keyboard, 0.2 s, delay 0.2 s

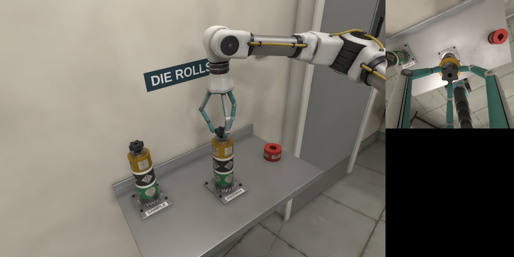R 64 383 667, 0 100 0, 94 0 -33, 49, tips 0 -30 199, 27 15 199, -27 16 199. Base. Camera 1444, -5 48 88, 100 10 0

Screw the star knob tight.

> s1 e7 x4 thumb 0 -5 0 index 3 1 0 middle -3 1 0
